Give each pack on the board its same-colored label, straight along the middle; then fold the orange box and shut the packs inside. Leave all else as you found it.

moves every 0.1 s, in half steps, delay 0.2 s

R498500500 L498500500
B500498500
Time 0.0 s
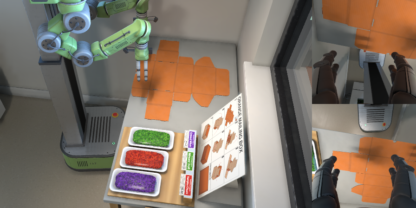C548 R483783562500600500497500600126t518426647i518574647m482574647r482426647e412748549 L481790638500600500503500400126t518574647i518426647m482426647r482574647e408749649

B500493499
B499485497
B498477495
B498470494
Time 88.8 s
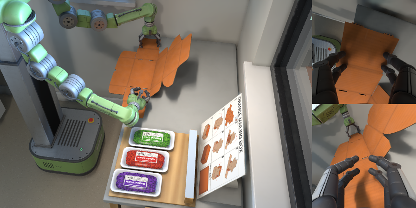C548 R479812545521534592591529469022t518481646i518519647m482519647r482481647e398774520 L492825668500600500599500511089t518553647i518448647m482447647r482554647e417768650

L518522500i500502501 B488498500
L514520501 B490499500
L510520499 B492500500
L506520499i500501501 B494499500
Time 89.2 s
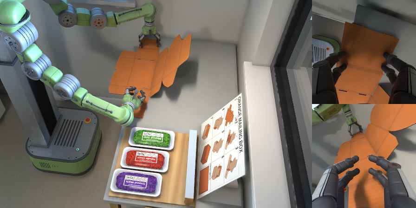C548 R474812545521534592591529469022t518481646i518519647m482519647r482481647e393774520 L491825668500600500599500511089t518553647i518449647m482448647r482554647e417765651

L502520502 B496499500
Li500500501m500499500r500500501
hold
Lr500499500
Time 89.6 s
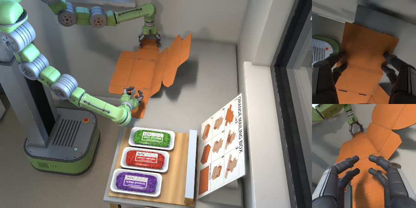C548 R472812546521534592591529469022t518481646i518519647m482519647r482481647e391774520 L492825668500600500599500511089t518553647i518449647m482448647r482554647e417764651

L494522501
Li500499500
hold
hold
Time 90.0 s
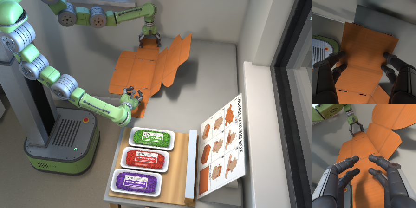C548 R472812546520534592591529469022t518481646i518519647m482519647r482481647e391774520 L492825668500600500599500511090t518553647i518448647m482447647r482553646e417764651

R482500506498494474500 L500504502500500500500
R465502511495490446500 L500510502
R453504514494486432500 L498514502
R453502512494486432500 L492518501m500501500
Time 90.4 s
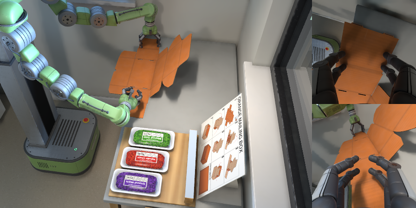C548 R469812546523532592595512472022t518481646i518519647m482519647r482481647e386777522 L493825668500600500599500510091t518553647i518446647m482446647r482551646e417764651

R453502512494486432500 Lr500502500
R455504512494486434500 Lm500501500r500502500
R457504514494486432500 Lr500502501
R457504514494486432500
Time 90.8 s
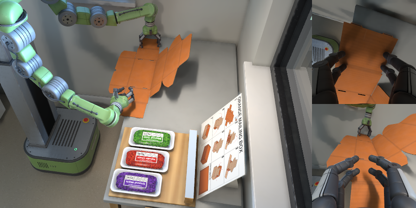C548 R459812549528525593592465482022t518481646i518519647m482519647r482481647e374784526 L492825668500600500599500511090t518553647i518447646m482447646r482552646e418764651

R457508514494484434500 Lr500503501
R459510512494484434500
R461516512494486432500
R463524511494486432500 Lm500501501
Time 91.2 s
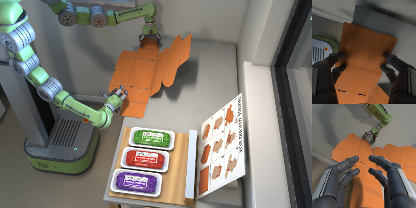C548 R450814551528516595566425493022t518481646i518519647m482519647r482481647e367788529 L492825668500600500599500510090t518553647i518447646m482447646r482552647e417764651

R463534513492486434500 Lr500504500
R467544513492486434500
R471556517494488440500
R478560522495490450500
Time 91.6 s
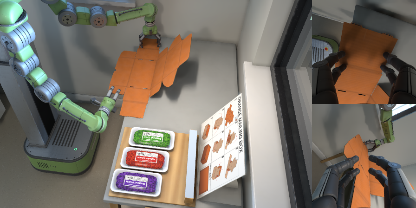C548 R443820554525508597525403502022t518481646i518519647m482519647r482481647e364791531 L492825668500600500599500510090t518553647i518447647m482447647r482552647e417764651

R489544537495494470500 Lm500502501
R503520550 Lr500505500
R505506556
R507502556
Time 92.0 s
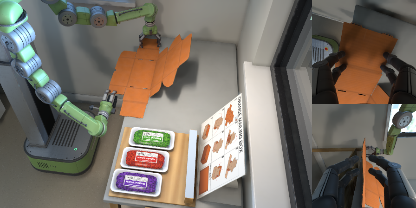C548 R440829560522505598501400505022t518481646i518519647m482519647r482481647e365793531 L492825668500600500599500510090t518553647i518447647m482447647r482552647e418764651

R507500556 Li500499500
R507500552500500500500
R503500534 Lm500502500
Lr500506499
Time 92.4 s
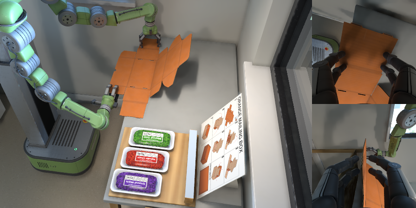C548 R442829572521505598501400505022t518481646i518519647m482519647r482481647e363794535 L492825668500600500599500510090t518553647i518447647m482447647r482552647e418764651

hold
hold
Lr500504500
Rt500502501i500496500m500496500r500503500 L494518501m500502501r500503500
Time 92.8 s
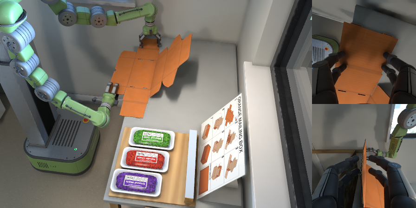C548 R442829573521505598501400505022t518481646i518519647m482519647r482481647e362794535 L492826668500600500599500511090t518553647i518447646m482447646r482555646e418764651

Rt500504501i500494500m500494500r500505500 L494524501
Rt500504500i500494500m500494500r500505500 L494528501r500502501
Rt500506500i500494500m500494500r500505500 L494530501i500499501
R502500502t500506500i500494500m500494500r500505500 Lm500503501r500502501
Rt500505500i500494500m500494500r500505500
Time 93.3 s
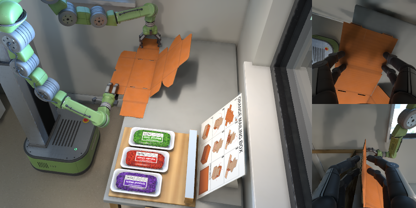C548 R442829573521505598501400505013t518485647i518513647m482513647r482485647e362794535 L493826668500600500599500511091t518553647i518447646m482446646r482555646e418764651

Rt500506500i500494500m500493500r500505500 Lr500502500
Rt500501500i500495500r500505500 Lm500504501
Rt500502499i500498499m500497499r500502499 Li500500501r500502500
Rt500510495i500485492m500485492r500514493 Lr500501501
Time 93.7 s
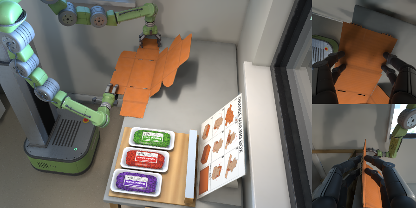C548 R442829573521505598501400505001t518491647i518507647m482507648r482490647e363794535 L493826668500600500599500511091t518553647i518446646m482446646r482554646e418764651

Rt500520490i500474484m500473483r500527485 Lm500505501
Rt500525485i500467477m500466476r500534478
Rm500467477 Li500501501
R502498502500500504500t500523486 Lm500506502r500501501
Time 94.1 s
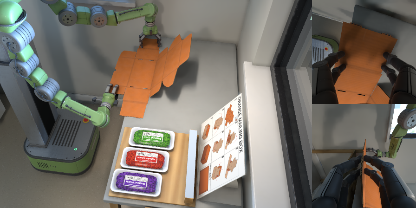C548 R442829573521505598501400505000t518493646i518505646m482505646r482492646e363794535 L493826668500600500599500511091t518553647i518446646m482446646r482554646e418764651

R502488502504502522500
R504476500508502539500
R508470499511502551500 Lr500500501
R510468499511502553500 Lm500507501
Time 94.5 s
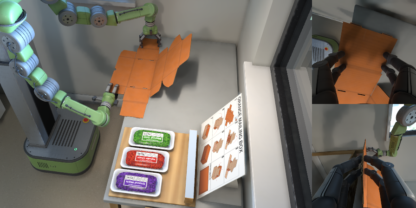C548 R442826573522505597515401502000t518493646i518505646m482505646r482493646e362794535 L493825668500600500599500511091t518553647i518446647m482446647r482554647e418763651

R512470499511504553500 Li500502501
R514470499511504553500i500470480r500531480
R518472498507504554500 Lm500507501
R522474498503504554500
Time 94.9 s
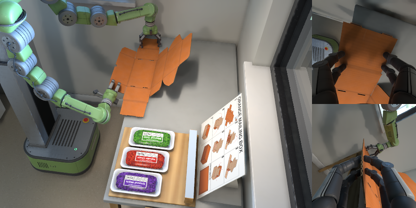C548 R444820573521506598549413494000t518492646i518504646m482506647r482493646e362792535 L493825668500600500599500511091t518553647i518446647m482446647r482554647e418763651

R524476498501506556500 Lm500507501r500499500
R526478498501508556500
R528480497499508554500 Lm500508501
R530482497497508555500m500465476 Lr500498501
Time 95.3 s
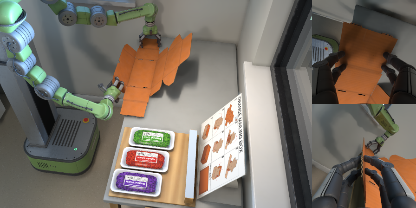C548 R448815572521512597577437491000t518492646i518504646m482506647r482493646e364790535 L493825668500600500599500511091t518553647i518447647m482446647r482554646e418763651

R532484497497510555500
R532488497495512555500 Lr500497501
R532492497495514555500
R534496497493514553500
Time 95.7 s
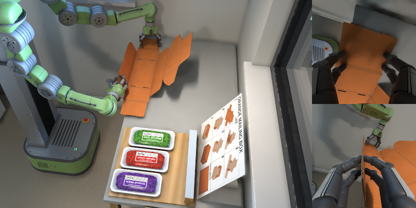C548 R454812571520519596594470486000t518492646i518504645m482506647r482493646e369787534 L493825668500600500599500511091t518553647i518447647m482446647r482555646e418763651

R534498497493516553500 Lm500508501
R536500497493516553500 Li500502501r500496501
R534504499491516553500
R532508499487518551500t500522488i500470481m500465475r500532478
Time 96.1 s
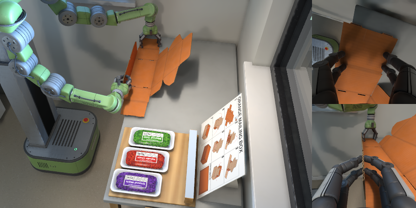C548 R461810570520527594597505477000t518493645i518505645m482506647r482493647e375784533 L493825668500600500599500511091t518553647i518447647m482446647r482555646e418763651

R530508499485518552500 Lm500509501r500495501
R530510501485518552500
R528512501484520550500
R526512502482522548500
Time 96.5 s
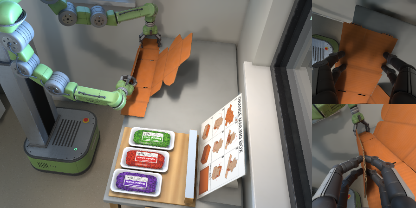C548 R467812569520538590586538465000t519493645i518506645m482505647r482492647e380780532 L493825668500600500599500511091t518553647i518447647m482446647r482554646e418763651

R522512504482520544500r500533476 Lr500494502
R520512504484518540500
R518514504485518538500
R516514505487516533500t500519490m500465474
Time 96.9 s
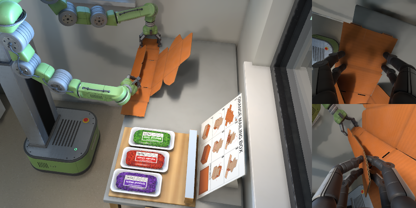C548 R471815569520550584564558450000t519495644i518507646m482505647r482493647e384776532 L493825668500600500599500511091t518553647i518447647m482446647r482554647e418763651

R511510505490508521500 Lm500510500r500494501
hold
Lm500510501r500493501
Lm500507501
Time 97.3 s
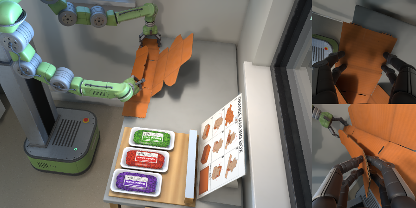C548 R473816568519557580551564442000t519494645i518506645m482506647r482493646e386775533 L493825668500600500599500512091t518553647i518446647m482449646r482554647e418764651

Li500504501m500506501
Rt500516492i500473485m500469479r500527483
R494496505501488488500t500506498i500489496m500487494r500511495 Lm500505501
R486490505505478469500t500499500i500500501m500501500r500499500
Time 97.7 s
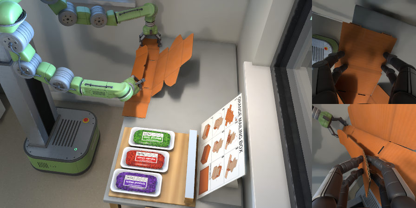C548 R473816568519557580551564442000t519494645i518506646m482506647r482493646e386775533 L493825668500600500599500512092t518553647i518446647m482450646r482553647e418764651

R480488506508472459500i500501500m500501500 Li500505501m500504502
R478486506510472455500t500498500i500501499m500501499r500498500
R476488506510474455500t500498500i500501499m500500499r500498500 Lm500503502
R476488506510476453500t500495500i500505500m500504499r500494500 Lr500493500
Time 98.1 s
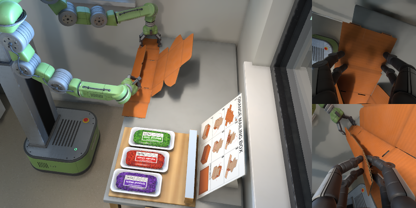C548 R469814569520548586574550455001t519492645i518509646m482510648r482492646e382778532 L493825668500600500599500512092t518553647i518446647m482449646r482553647e418763651

R474490506510478451500t500489501i500510500m500512498r500490500 Li500506500m500502501
R472492507510480451500t500487501m500510499
R472494505508482451500t500489501i500506500 Lm500501501
R470498505504482451500t500493500m500502500
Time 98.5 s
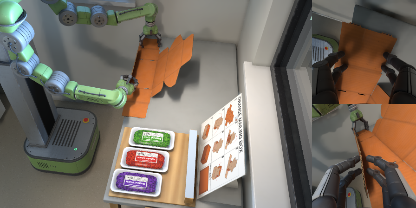C548 R465812570521537591591527468016t519483646i518515646m482516647r482485646e379780532 L493826668500600500599500512091t518553647i518446646m482449647r482553646e419763651

R470500507503484449500t500497500 Lm500501502
R470502505504486451500t500503500m500499500 Li500505501m500500502
R474504478501490464500 Lr500494502
R481504450500494480500t500504500 Li500505501m500499502
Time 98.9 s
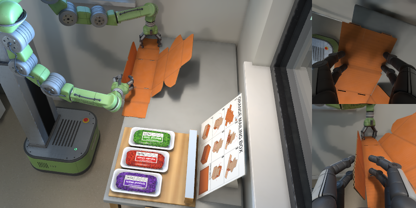C548 R458811571521526594598490481028t519475646i518519646m482520647r482481646e372785533 L493826668500600499599500511090t518553647i518447646m482449646r482553646e419763651

R486502433501496492500m500499500r500501500
R489502429500498496500t500510497i500486495m500485495r500515495 Lr500494501
R506506433486504505500t500518493i500474489m500474488r500526488 Lm500498501
R527514441473510517500t500518492i500475488m500475487r500525487 Li500503501
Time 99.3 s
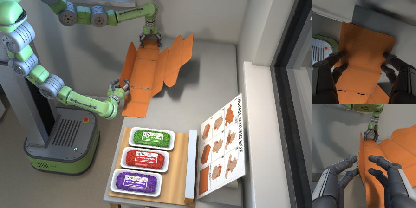C548 R454811558521523595596479484020t519480646i518516645m482516646r482484646e372785530 L493825668500600499599500511089t518553647i518448647m482449647r482552647e419763651

R548520455460516526500t500494503i500512504m500513504r500487504 Lm500497501
R562524470451520533500i500517507 Lr500495501
R571524481445522535500
R569522486447524535500m500506502r500494502 Li500502500m500497500
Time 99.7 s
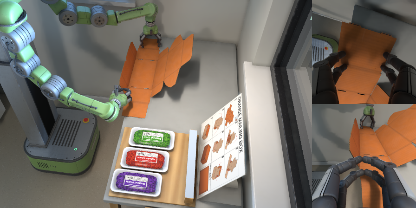C548 R462816548524549584597490478012t519484645i518512644m482513645r482487644e377781527 L493825668500600500599500511089t518553647i518448647m482449647r482552647e419763651

R547514490464518523500 Lm500496500
R520506496483508510500
Ri500501500
Li500502501r500497501
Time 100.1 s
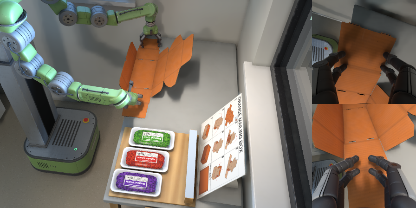C548 R472820544522571567595500469021t519481646i518518647m482519646r482481646e385777528 L493825668500600500599500511090t518553647i518447646m482448647r482552647e418763651

Lm500496501
hold
Lm500495500r500497500
hold
Li500501501r500498500
hold
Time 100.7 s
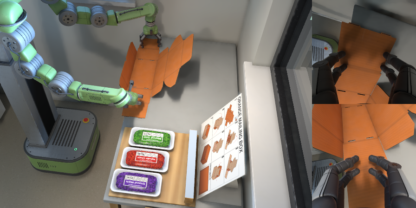C548 R472820545522572566595500469022t519481646i518519647m482519646r482481646e385777528 L493825668500600500599500511090t518553647i518448647m482448647r482552647e418763651

Lm500494501r500498501
hold
Rt500489503i500511503m500511503r500489503
Rt500460503i500538503m500538503r500462503 Lr500499501
Rt500440494i500565493m500565493r500435493 Lm500493500
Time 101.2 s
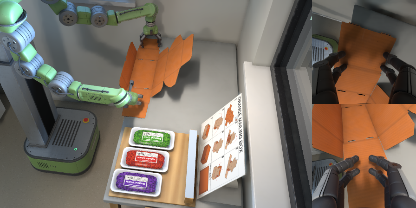C548 R472820545522572566595500469027t519479647i518521647m482521647r482479647e385777528 L493825668500600500599500511090t518553647i518448647m482448647r482552646e419763651

Rt500439483i500566482m500565483r500435483 Li500500501
Rt500456478i500548478m500548478r500452478 Li500500501
Li500499500r500500501
Lm500492500
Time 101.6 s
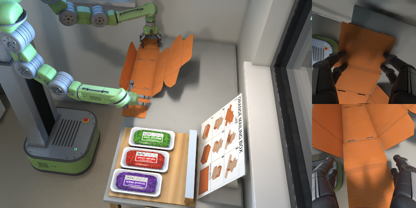C548 R472820545522572566595500469126t519408635i518592636m482592637r482408637e385777528 L493825668500600500599500511090t518553647i518448647m482448647r482552647e419763651

hold
Rt500499498 Lm500492499
R501506508 Lr500501500
R506520526496500502500 L488534499
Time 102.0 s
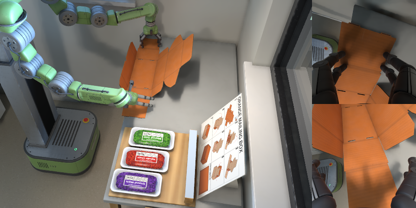C548 R472820545522572566595500469126t519399628i518602629m482602629r482399630e385777528 L493825668500600500599500511090t518553647i518447647m482448647r482552647e418763651

R510530543494500503500
R513526553 Lr500501501
R513516549496500500500 Lm500495500
R521508532 Lr500502501
